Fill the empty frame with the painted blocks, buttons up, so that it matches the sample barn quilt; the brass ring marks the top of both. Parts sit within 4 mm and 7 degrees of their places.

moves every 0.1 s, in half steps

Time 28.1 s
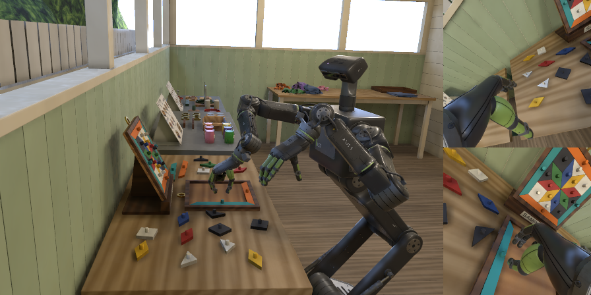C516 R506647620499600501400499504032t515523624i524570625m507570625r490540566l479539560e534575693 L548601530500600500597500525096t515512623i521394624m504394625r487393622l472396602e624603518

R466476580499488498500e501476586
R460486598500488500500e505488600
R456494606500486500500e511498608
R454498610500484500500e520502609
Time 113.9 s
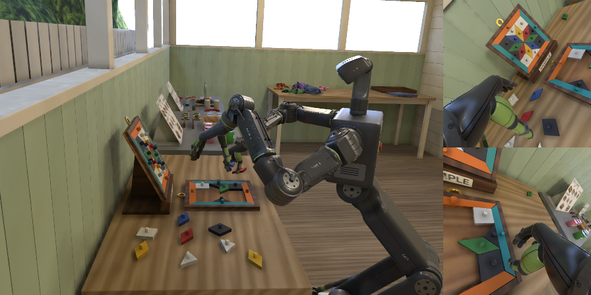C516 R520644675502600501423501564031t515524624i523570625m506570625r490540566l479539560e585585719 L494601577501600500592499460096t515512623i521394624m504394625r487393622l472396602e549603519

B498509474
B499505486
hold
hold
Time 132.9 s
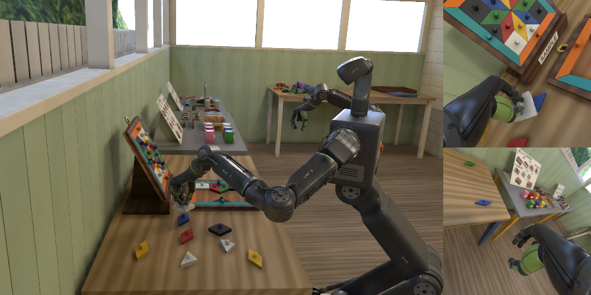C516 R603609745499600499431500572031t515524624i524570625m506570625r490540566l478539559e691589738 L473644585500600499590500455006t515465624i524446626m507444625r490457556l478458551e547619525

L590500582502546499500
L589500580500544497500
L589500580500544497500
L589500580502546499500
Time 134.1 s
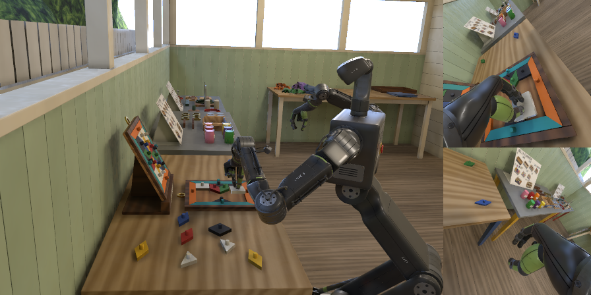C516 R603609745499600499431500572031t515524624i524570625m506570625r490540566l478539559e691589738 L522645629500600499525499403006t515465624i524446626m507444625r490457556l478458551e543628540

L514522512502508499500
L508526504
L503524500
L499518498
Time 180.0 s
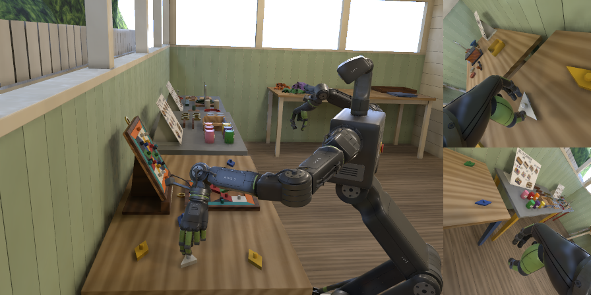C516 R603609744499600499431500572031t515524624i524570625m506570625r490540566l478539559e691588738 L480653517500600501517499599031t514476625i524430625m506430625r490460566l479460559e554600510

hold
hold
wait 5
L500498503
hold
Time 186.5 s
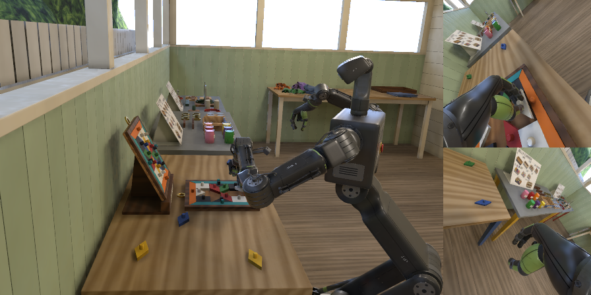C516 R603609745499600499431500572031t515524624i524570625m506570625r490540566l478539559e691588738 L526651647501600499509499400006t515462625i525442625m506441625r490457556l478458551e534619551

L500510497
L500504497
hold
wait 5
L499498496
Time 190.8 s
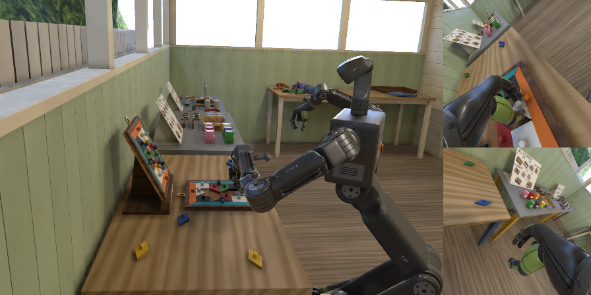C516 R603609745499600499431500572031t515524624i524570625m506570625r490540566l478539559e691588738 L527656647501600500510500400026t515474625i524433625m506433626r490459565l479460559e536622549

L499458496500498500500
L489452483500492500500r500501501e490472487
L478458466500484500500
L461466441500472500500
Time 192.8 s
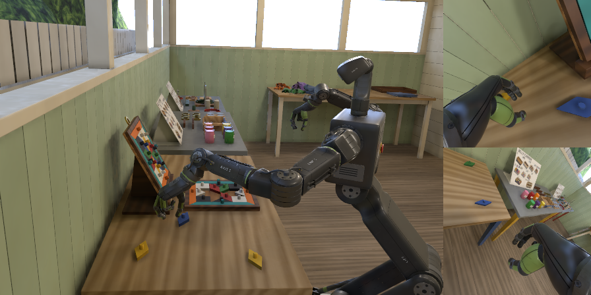C516 R603609744499600499431500572031t515524624i524570625m506570625r490540566l478539559e691588738 L462644556500600501599499516031t515476625i524430625m506430626r490460566l479460559e549602515

L428500402498448501500
L435498411498452501500
L446502425498460501500
L457516442498470501500
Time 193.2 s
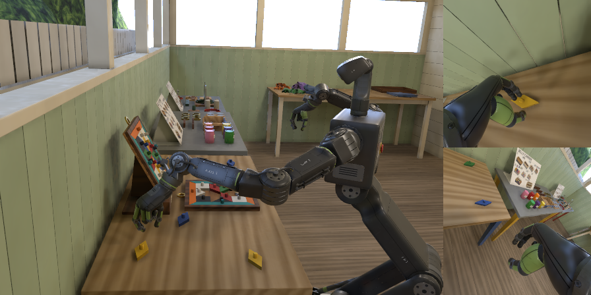C516 R603609744499600499431500572031t515524624i524570625m506570625r490540566l478539559e691588738 L448645536500600501587499550031t515476625i524430625m506430626r490460566l479460559e542604524

L468530459498478501500
L479532473498484501500
L489526486498492501500
L496516495498498501500
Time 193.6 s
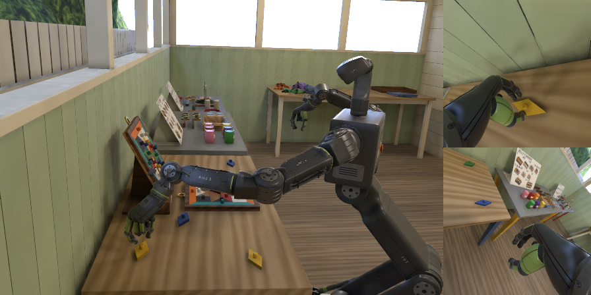C516 R603609744499600499431500572031t515524624i524570625m506570625r490540566l478539559e691588738 L442652528500600501579499561031t515476625i524430625m506430626r490460566l479460559e538606530

L500510500
hold
L501500502
hold
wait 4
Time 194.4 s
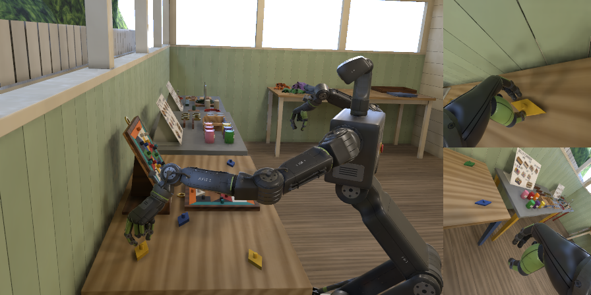C516 R603609744499600499431500572031t515524624i524570625m506570625r490540566l478539559e691588738 L442653529500600500580500561031t515476625i524430625m506430626r490460566l479460559e538607530

L501498502
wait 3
L503504500t500494500i500505500m500505500
L504510502
L504516502499498498500t500494500i500505500m500506500
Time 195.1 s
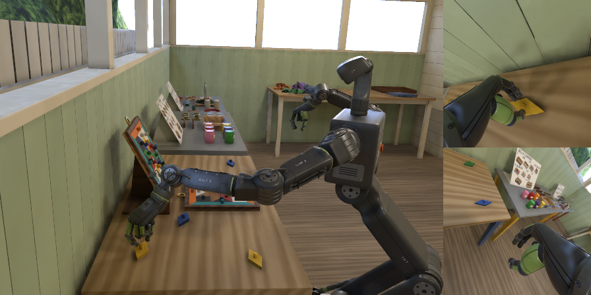C516 R603609744499600499431500572031t515524624i524570625m506570625r490540566l478539559e691588738 L443654529500600500580500561023t515472625i524434625m506434626r490460566l479460559e538607530

L503520500t500495500i500505500m500506500
L500514500500500500500t500495500i500505500m500506500
L500506500t500495500i500505500m500506500
Lt500495500i500505500m500506500
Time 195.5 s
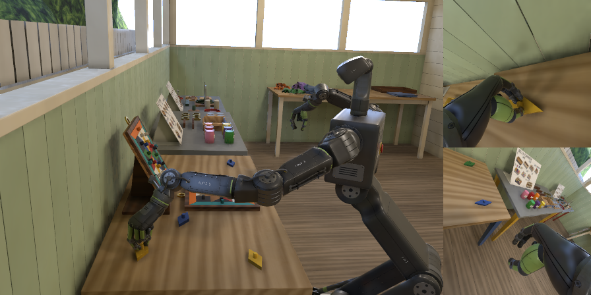C516 R603609744499600499431500572031t515524624i524570625m506570625r490540566l478539559e691588738 L443658529500600500579500561012t515467625i524439625m506440626r490460566l479460559e538609531

Lt500494500i500505500m500506500
Lt500500499i500506500m500500499
Lt500500499i500506500
Lt501492498i499502499m500505498
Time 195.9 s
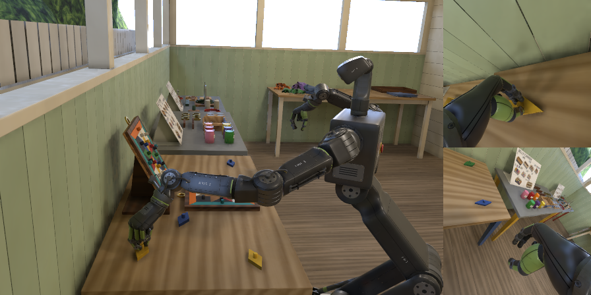C516 R603609744499600499431500572031t515524624i524570625m506570625r490540566l478539559e691588738 L443658529500600500579500561008t515466625i524445626m506442626r490460566l479460559e538609531

Lt501487497i499501498m500507498r500500498l500500498
Lm500507498r500500497
Li499503499r500500497l501500497
Li499504499r500500497
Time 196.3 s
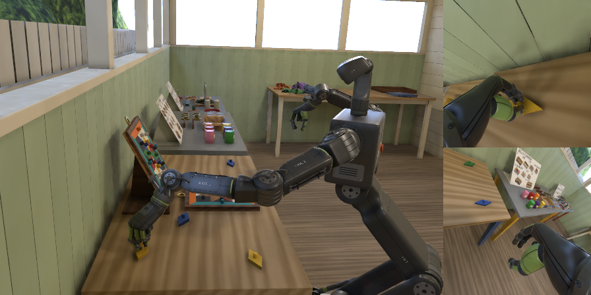C516 R603609744499600499431500572031t515524624i524570625m506570625r490540566l478539559e691588738 L443658529500600500579500561006t515464625i524444625m506443626r490460563l479460557e538609531

Lr500500497l501500498
L502494499r500500497l500500498
L502474499
L504452502500502500500t500490497r500499497l500500498
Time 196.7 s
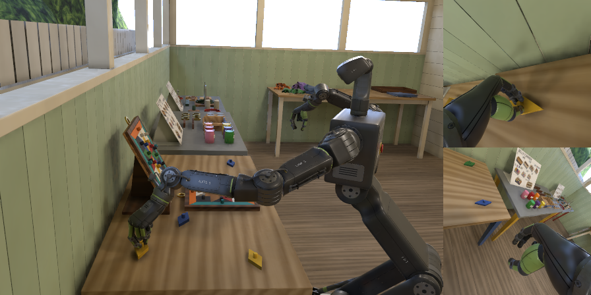C516 R603609744499600499431500572031t515524624i524570625m506570625r490540566l478539559e691588738 L443655529500600500579500561006t515464625i524444625m506443626r490460560l479460554e538608531

L512442516500508500500e510476477
L524448534501516502500
L539460556503528500500r500499499l500499499
L552474576503538498500t500489497
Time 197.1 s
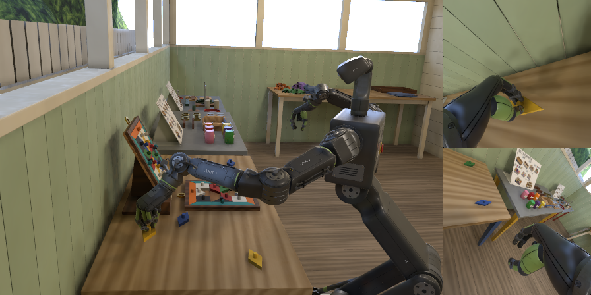C516 R603609744499600499431500572031t515524624i524570625m506570625r490540566l478539559e691588738 L447646536500600501586500551006t515464625i524444625m506443626r490459558l479460553e542604524

L561486594505546496500t500488496i499505498m500508496r499499499l500499499
L566494606506550498500r499499499l500499499
L564498610506554498500
L561498613505554496500m499507497r500499499l500499499
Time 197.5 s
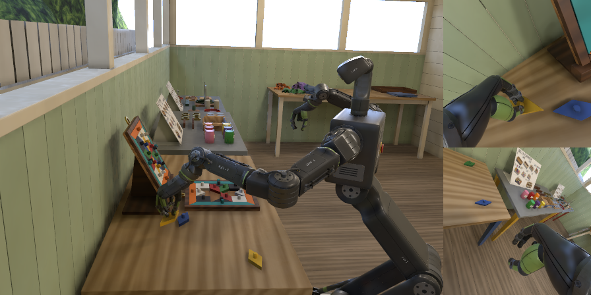C516 R603609744499600499431500572031t515524624i524570625m506570625r490540566l478539559e691588738 L461644558502600503599498516005t515464625i524445625m507443626r490458557l478458552e547604517

L557498615505552496500i499504499r500499499
L556500619506554495500e490506513
L553500619506554495500
L549498617505552496500
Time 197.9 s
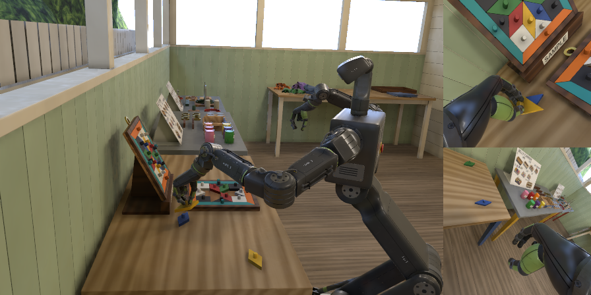C516 R603609744499600499431500572031t515524624i524570625m506570625r490540566l478539559e691588738 L474644587507600504596495471005t515464625i524444626m506443626r490457556l478458551e545605520

L546498619503552495500t500490497i499504498
L544498621503554495500i499503498
L538498620502552496500t500491498i499503499m500506498
L537498621502554496500t500491497r500500501l501501501
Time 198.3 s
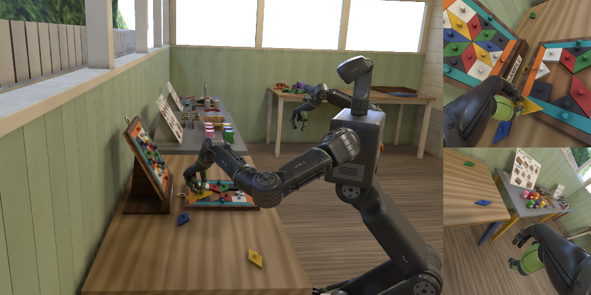C516 R603609745499600499431500572031t515524624i524570625m506570625r490540566l478539559e691588738 L484644614512599502576492436006t515464625i524444625m506443626r490457556l478458551e538611533

L534498621502552496500
L531498621501550494500
L526498607502546496500
L520498594500540497500t500489497m499508497
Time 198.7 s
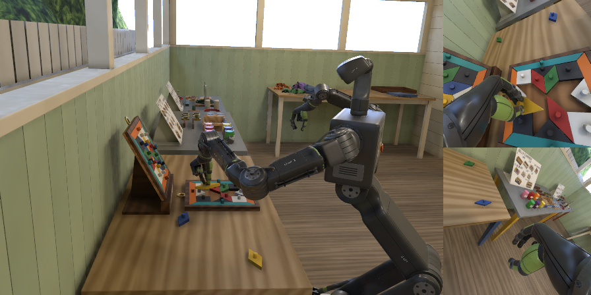C516 R603609745499600499431500572031t515524624i524570625m506570625r490540566l478539559e691588738 L490644638516599497548490413006t515464625i524444626m507443627r490458557l478459552e531614554

L514498570500530497500i499504498r500499499l500500499
L511498553502522499500t500488496i499505498m499508496
L508502532500514500500t500489497i499504499m500507497
L505508519500508500500t500491497i499503499m500506497
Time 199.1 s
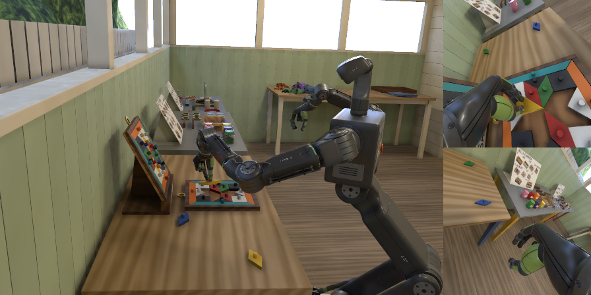C516 R603609745499600499431500572031t515524624i524570625m506570625r490540566l478539559e691588738 L492645649516598494534488407005t515464625i524444625m506443626r490457556l478459551e529613566

L502516506l500500501e499500506
L502522499r500501501
L499516496
L500510497
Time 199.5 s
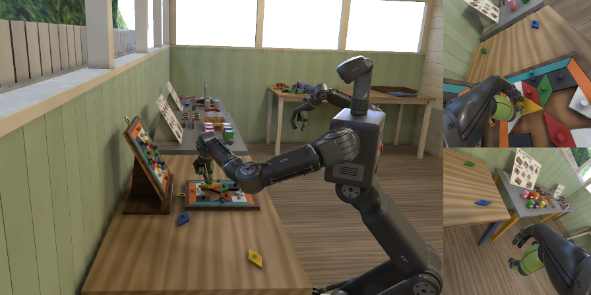C516 R603609745499600499431500572031t515524624i524570625m506570625r490540566l478539559e692588738 L492649650516598494533489406005t515464625i524444625m506443626r490458557l478459552e529614567

L502504499
hold
hold
L500498497
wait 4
L499498496
hold
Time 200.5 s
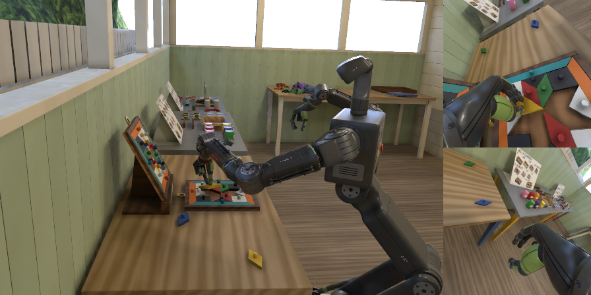C516 R603609745499600499431500572031t515524624i524570625m506570625r490540566l478539559e692588738 L492650650516599494533489406005t515464625i524444625m506443626r490458557l478459552e529614567

hold
L502498496500502500500
hold
L502498499
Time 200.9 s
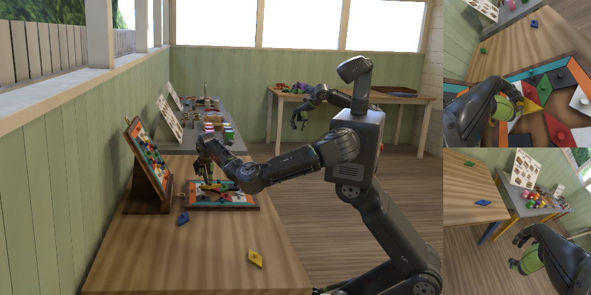C516 R603609745499600499431500572031t515524624i524570625m506570625r490540566l478539559e692588738 L492650649516598494532489406005t515464625i524444625m506443626r490458557l478459552e529614567

hold
hold
hold
L502498499501504502500t499491497l501500500
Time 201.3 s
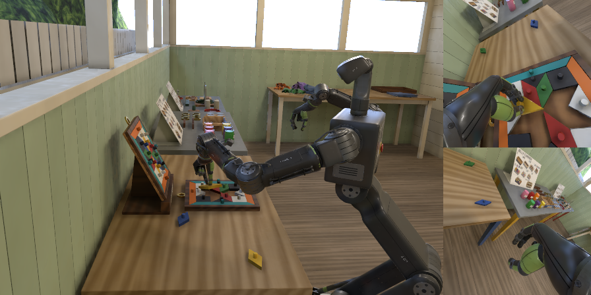C516 R603609745499600499431500572031t515524624i524570625m506570625r490540566l478539559e692588738 L492650650516599494532489406006t515464625i524444625m506443626r490458557l478459552e529614567

L500498500501508502500
L500500500500508500500
hold
L500502497500502500500
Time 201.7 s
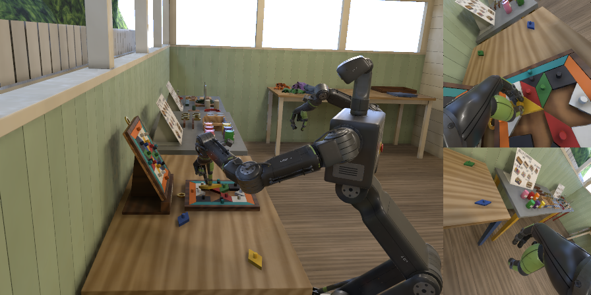C516 R603609745499600499431500572031t515524624i524570625m506570625r490540566l478539559e692588738 L492650650515599493528489405006t515464625i524444625m506443626r490458557l478459552e529614568

L499506498
L497508500
L493508501
L488508501
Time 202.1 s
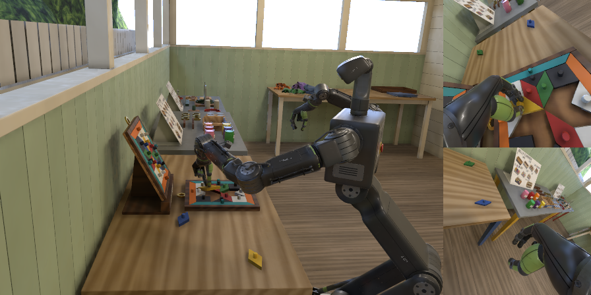C516 R603609745499600499431500572031t515524624i524570625m506570625r490540566l478539559e692588738 L491652650516599493527489404006t515464625i524444625m506443626r490458557l478459552e529615569

L488508501501500502500
L494506499503500508500
L500506497506500513500
L506508495505500516500
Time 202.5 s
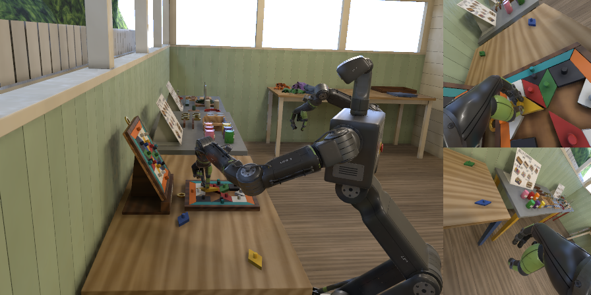C516 R603609745499600499431500572031t515524624i524570625m506570625r490540566l478539559e692588738 L489654651509599495528493404006t515464625i524444625m506443626r490458557l478459552e530616568

L509508495506500518500
L509510495507500515500
L510508497505500509500
L508504497501500504500
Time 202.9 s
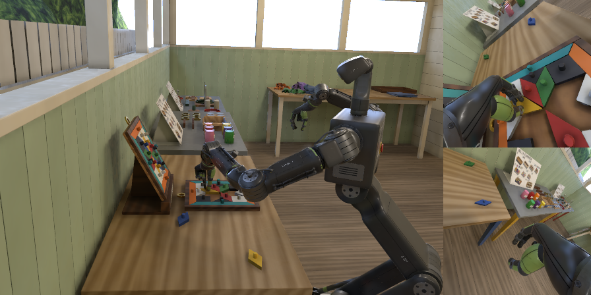C516 R603609745499600499431500572031t515524624i524570625m506570625r490540566l478539559e691588738 L491656651500600499528499404006t515464625i524444625m506443626r490458557l478459552e532619563

L503500498
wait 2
Lt499495499i500501500m500503499
Lt500499500i500499500m500501500
Lt500502500i500498500m500498500
Lt500504500i500496500m500496500
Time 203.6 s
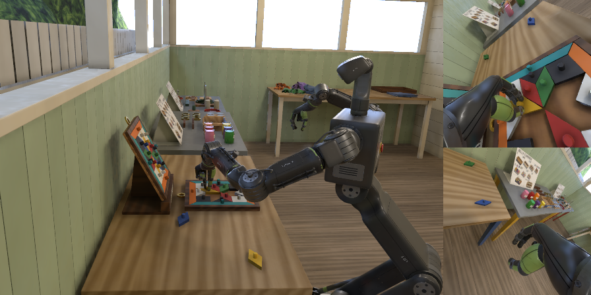C516 R603609745499600499431500572031t515524624i524570625m506570625r490540566l478539559e691588738 L491656650499600499528499404009t515466625i524443625m506442626r490458557l478459552e532619562

Lt500507499i500492500m500491499r500500502l500501502
hold
Lt500503499m500496499r500503504l500502505
Lr500503504
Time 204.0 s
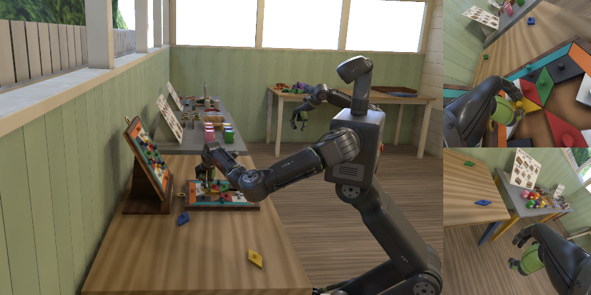C516 R603609745499600499431500572031t515524624i524570625m506570625r490540566l478539559e691588738 L491657650499600498528499404022t515472624i524435625m506434625r490460561l478461556e532619562

Lt500499500m500501500r500502504l501501504
hold
Lr500500502l501500502
Lr500500502
hold
R493500498500502500500 L500486497t500505500i500495500m500495500r500499501
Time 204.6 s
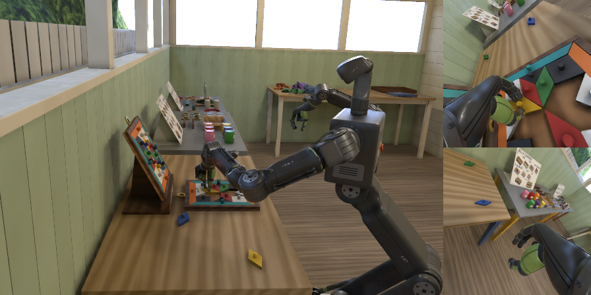C516 R603609745499600499431500572031t515524624i524570625m506570625r490540566l478539559e691588738 L491657651499600499528499404021t515471624i524435625m506435625r490461565l479461559e532619562

R477506500500506500500 L500466497r500499501
R457516503500510500500 L504450489500496500500
R434526506500512500500 L507444474500490500500
R415532508502516499500 L511442453500482500500
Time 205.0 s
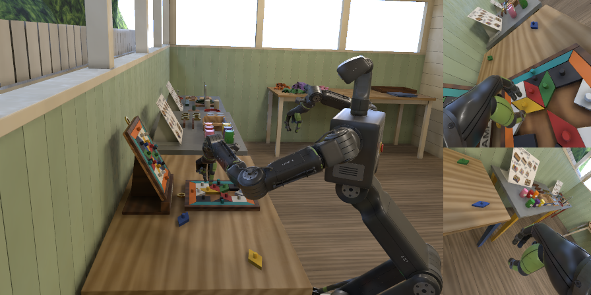C516 R593613746499600499436500577031t515524624i524570625m506570625r490540566l478539559e683584742 L492647648499600498532499405030t515476624i524430625m506430625r490460566l479461559e531616560

R403536510502520499500e401470532 L518444432500474500500
R398540509501522502500e393472526 L525448412502466499500
R399538511501522502500e388478517 L529452401502462499500
R399540511501520502500e384486508 L531456394500460497500
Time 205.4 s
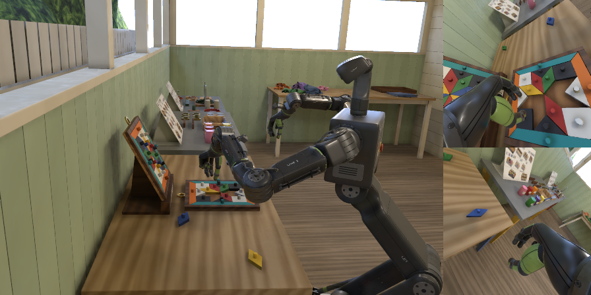C516 R574621749500600499447501585031t515524624i524570625m506570625r490540566l478539559e659578748 L495637634499600499550500414031t515476624i524430625m506430625r490460566l479461559e534612543

R396542513503520500500e379490498 L531456391499458498500
R396540513503522500500e380498490 L531456394499458498500
R397540512501522502500e383502480 L530456395500458497500
R399540514501522502500 L531456394500458497500e551446419
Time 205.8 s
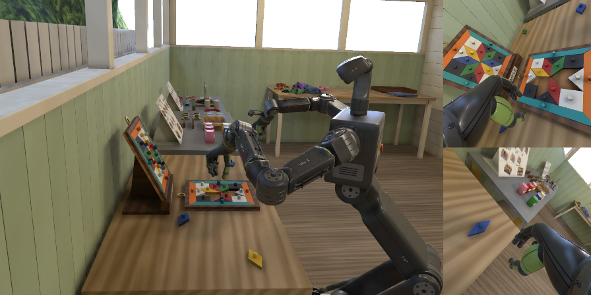C516 R548631752500600499464501593031t515524624i524570625m506570625r490540566l478539559e633577746 L503627608499600500577500437031t515476624i524430625m506430625r490460566l479461559e542604523

R400540515501522502500 L531456394499458498500e560438417
R406542513501520502500 L531456394500460500500
R417546512501518502500 L531456394500458497500
R432544510501514502500 L529458401500460497500
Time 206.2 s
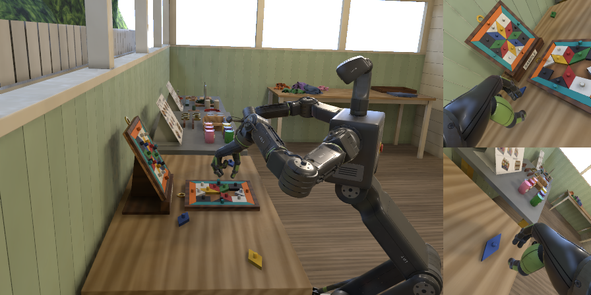C516 R527641755501600499478501598031t515524624i524570625m506570625r490540566l478539559e610582737 L509617584500600500593500464031t515476624i524430625m506430625r490460566l479461559e558589506

R449544510501510502500 L526462416500466500500
R465540507501508502500 L522468431500472500500
R481530505 L519476447499480498500
R491520505501502502500 L513482462499486498500
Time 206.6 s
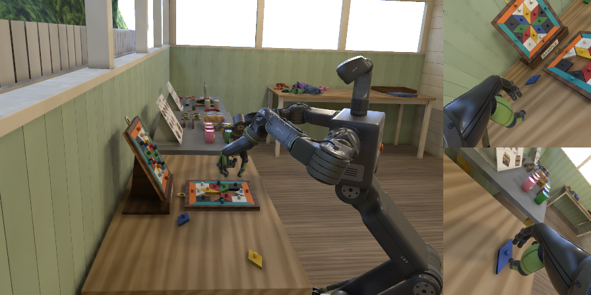C516 R519649756500600499484501599031t515524624i524570625m506570625r490540566l478539559e599589729 L513611570499600501599501484031t515476624i524430625m506430625r490460566l479461559e574577498

R497514502 L507488477500490500500
R501508502 L504494489500494500500
hold
L503496500
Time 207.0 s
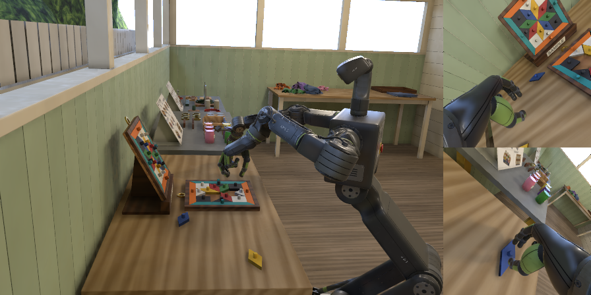C516 R518652756500600500485500599031t515524624i524570625m506570625r490540566l478539559e598590728 L514609565500600501600500490031t515476624i524430625m506430625r490460566l479461559e577575497

R503498500
hold
L503498500
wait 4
L505496503
hold
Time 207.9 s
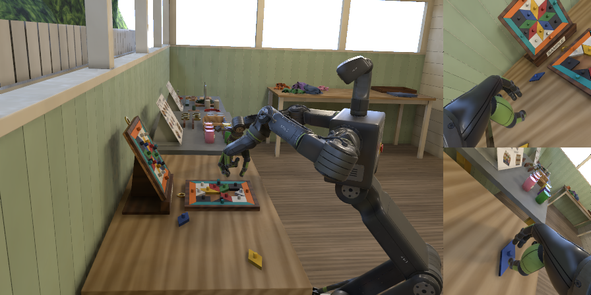C516 R518652756500600500485500599031t515524624i524570625m506570625r490540566l478539559e598590728 L515609565500600500600500490031t515476624i524430625m506430625r490460566l479461559e577575497

hold
hold
R504506502t500504500i500496500m500496500
R505514503
R505520503t500504500i500496500m500496500
